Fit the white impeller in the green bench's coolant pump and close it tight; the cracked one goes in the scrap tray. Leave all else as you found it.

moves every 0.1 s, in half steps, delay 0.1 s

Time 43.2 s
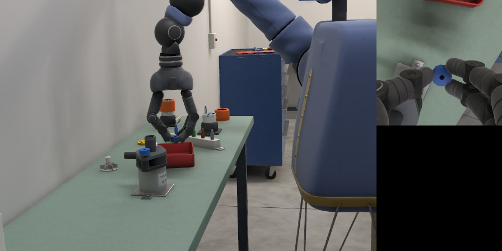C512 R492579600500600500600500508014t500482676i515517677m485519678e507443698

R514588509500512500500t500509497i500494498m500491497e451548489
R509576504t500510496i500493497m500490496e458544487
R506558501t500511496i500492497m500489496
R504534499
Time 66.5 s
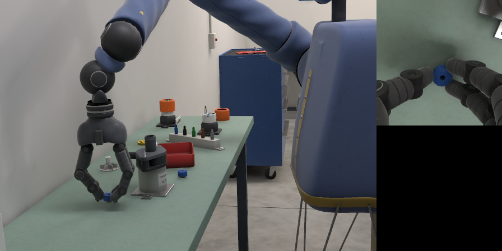C512 R452598548501600500600499500014t500482676i515518677m485519678e494465642

R502506498t500507498i500495499m500492498
R502500500t500508497i500495498
R502500500t500510496i500494498m500491497
Rt500512496i500493498m500490497
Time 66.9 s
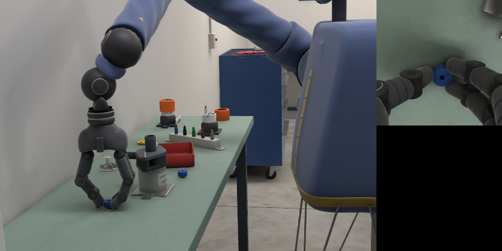C512 R452600548500600500600500501014t500481676i515518677m485519678e493466642

Rt500510496m500491497
Rt500504498i500497499m500496499
Rt500499500i500501500m500501500
Rt500498500i500502500m500502500
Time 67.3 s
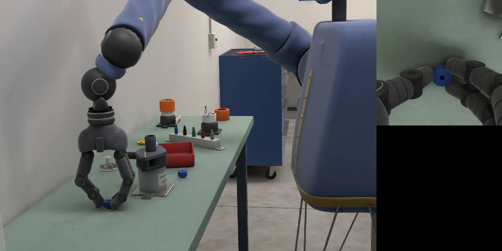C512 R452600548500600500600500501014t500481676i515518677m485519678e493466642

Rt500497500i500503500m500503500
Rt500496500i500504500m500504500
Rt500492500i500509501m500508500
Ri500507501m500506500
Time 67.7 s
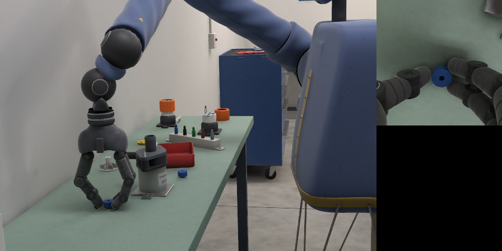C512 R452600548500600500600500501021t500478676i515521677m485522678e493466642

hold
hold
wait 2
R502496500
R502488500
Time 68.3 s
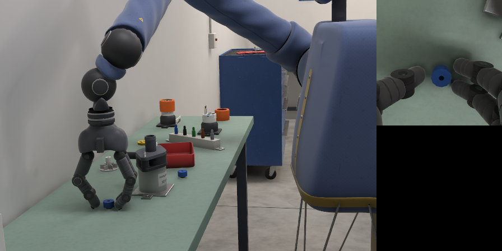C512 R452600548500600500600500501034t500471676i515527678m485528678e493466642

R502476500i500501500
R503454503e515476505
R507434506500502500500e523462509
R512416513500504500500
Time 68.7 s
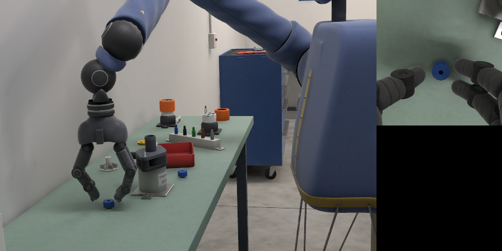C512 R453591548500600500600500500034t500471676i515528678m485528678e496460643

R518408520500504500500
R527412528500506500500
R533418536500508500500
R541428546500510498500e529454555
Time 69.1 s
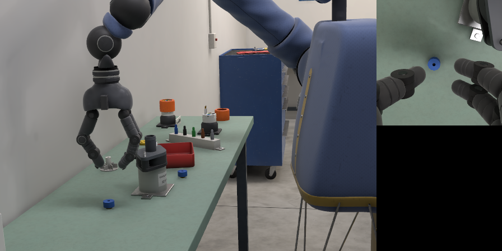C512 R456575553499600499600501497034t500471676i515528678m485528678e501452650

R547434555500512498500
R554448561500514498500
R557462566502514498500
R556480563502514498500
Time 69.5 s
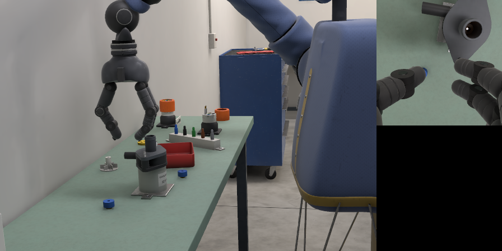C512 R468562567499600499599500486034t500471676i515528678m485528678e508441668

R551492556500514498500
R537508539500510498500
R522522523e494506519
R511536506502502498500
